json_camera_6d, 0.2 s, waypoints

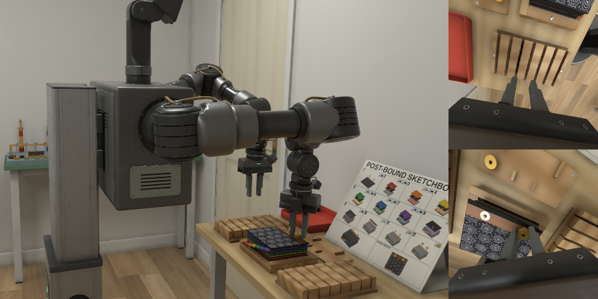R 218 245 1362, -3 98 17, 88 11 -47, 24. L 102 149 1599, -3 99 17, -91 4 -40, 26. Base. Camera 544, 3 -98 -17
{"right": {"position": [0.218, 0.245, 1.362], "rotation": [0.478, -0.137, 0.868, 0.878, 0.112, -0.466], "gripper": 0.024}, "left": {"position": [0.102, 0.149, 1.599], "rotation": [0.403, 0.166, -0.900, -0.914, 0.036, -0.403], "gripper": 0.026}, "base": [0.000, 0.000, 0.000]}

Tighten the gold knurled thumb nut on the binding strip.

{"right": {"position": [0.217, 0.245, 1.362], "rotation": [0.792, -0.080, 0.606, 0.610, 0.156, -0.777], "gripper": 0.014}, "left": {"position": [0.102, 0.148, 1.598], "rotation": [0.403, 0.166, -0.900, -0.915, 0.036, -0.403], "gripper": 0.026}, "base": [0.000, 0.000, 0.000]}
